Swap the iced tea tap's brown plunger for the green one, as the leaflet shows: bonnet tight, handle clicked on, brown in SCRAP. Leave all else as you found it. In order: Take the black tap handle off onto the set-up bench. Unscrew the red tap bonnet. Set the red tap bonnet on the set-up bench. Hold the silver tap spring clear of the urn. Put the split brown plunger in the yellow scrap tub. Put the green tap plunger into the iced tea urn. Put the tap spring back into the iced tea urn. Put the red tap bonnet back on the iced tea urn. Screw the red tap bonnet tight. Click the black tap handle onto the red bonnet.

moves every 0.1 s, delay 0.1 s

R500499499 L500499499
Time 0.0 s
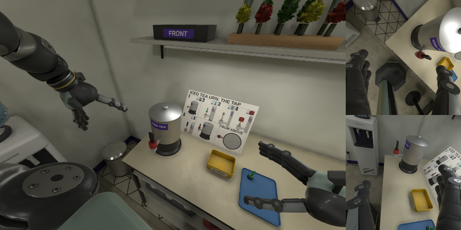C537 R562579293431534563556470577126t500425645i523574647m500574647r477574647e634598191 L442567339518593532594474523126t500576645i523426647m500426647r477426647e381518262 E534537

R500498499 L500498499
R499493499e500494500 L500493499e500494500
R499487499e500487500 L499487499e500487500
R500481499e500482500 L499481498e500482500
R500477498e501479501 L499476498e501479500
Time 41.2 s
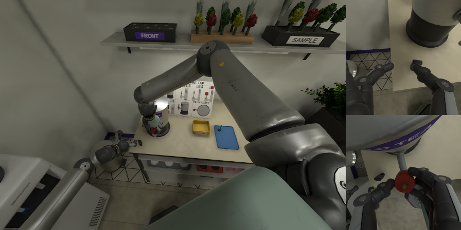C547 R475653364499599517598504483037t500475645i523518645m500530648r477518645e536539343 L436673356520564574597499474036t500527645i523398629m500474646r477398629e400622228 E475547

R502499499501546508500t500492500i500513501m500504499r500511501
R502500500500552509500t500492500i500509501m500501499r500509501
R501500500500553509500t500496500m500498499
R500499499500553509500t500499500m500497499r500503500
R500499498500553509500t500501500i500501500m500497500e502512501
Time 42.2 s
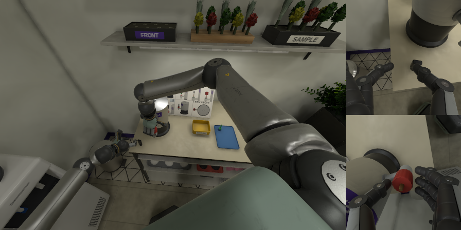C547 R475653364500598517456515411046t500467645i523530647m500531647r477530646e542553345 L436672356520564574597499474036t500527645i523398629m500474646r477398629e400622228 E475547

R501500499500553509500e497502500
R500499499500553509500e497499499 Le501497502
R500499498500553509500e497502500
R500498499501553509500e498499499
R501500499500553509500e499501500 Le501499502
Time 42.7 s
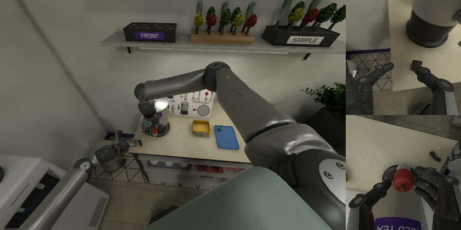C547 R475653364500599517400500501046t500467645i523530647m500531647r477530646e543555345 L436672356520564574597499474036t500527645i523398629m500474646r477398629e400622228 E475547

R501498500501553510500e499498500
R502501498500550509500e500500500
R500498499500531506500
R501500499500511502500
hold
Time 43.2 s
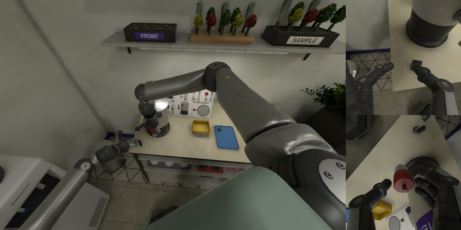C547 R475654364499599517429487569046t500467645i523530647m500531647r477530646e543555345 L436673356520564574597499474036t500527645i523397629m500474646r477398629e400622228 E475547

R501499499
Rt500501500i500498500m500498500r500499500
R502500498t500505500i500495500m500494500r500496500
R502501498500499500500t500508500i500492500r500492500
R502501498500499499500t500510500i500495500m500495500r500496500
R502500499500498499500t500504500i500495500m500500499r500496500
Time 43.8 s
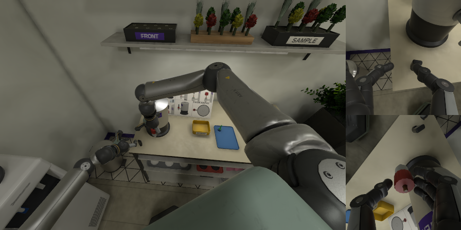C547 R475654364499598517430487570039t500471645i523526647m500527647r477527646e543556345 L436673356520564574597499474036t500527645i523397629m500474646r477398629e400622228 E475547

R501499499500493499500i500496500r500496500
R501499499500485498500t500503499i500498500m500495499r500498500
R501499499500469495500t500509498i500497499m500492499r500497500
R501499500500454492500t500513496i500495498m500490498r500496499
R501498500500447491500e491484498
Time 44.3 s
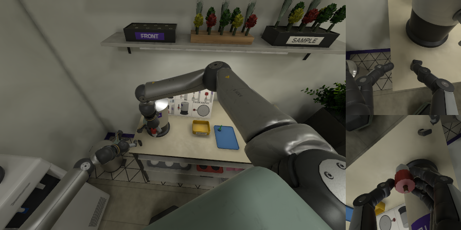C547 R476654364500598517409492541034t500476644i523520646m500527647r477521646e543553345 L436673356520564574597499474036t500527645i523397629m500474646r477398629e400622228 E475547

R500498500500445490500t500513496i500495499m500488498r500495499
R500498500500445490500
R500499500500445490500
R500498500500446490500e488485496
R500498500500446490500
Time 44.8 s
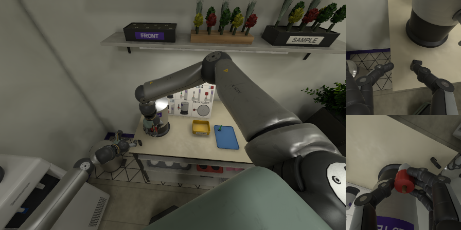C547 R476654364499598518418509444033t500477645i523515645m500527647r477516645e539544344 L436673356520564574597499474036t500527645i523397629m500474646r477398629e400622228 E475547

R499498499500445490500
R499498499500445490500
R499498499500445490500e492494497
R499498499501445490500e496500499
R499499498501446491500e495501499
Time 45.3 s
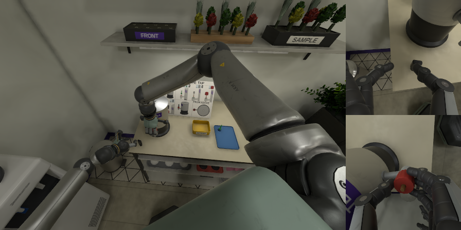C547 R475654365500599516497516401033t500476645i523515645m500527647r477516645e536540343 L436673356520564574597499474036t500527645i523397629m500474646r477398629e400622228 E475547

R500499498501446491500e495501499
R500498498501445491500e498502500
R500499498501445490500e497500499
R500499497500445490500e496501499
R501499497500449491500
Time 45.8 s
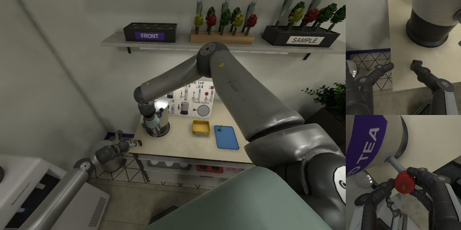C547 R474654364500599517585509448033t500477645i523515645m500528647r477516645e535540342 L436673356520564574597499474036t500527645i523397629m500474646r477398629e400622228 E475547

R501499498500469495500
R502499498500489498500
Rt500510497i500498499m500486496
R502499499501500500500
hold
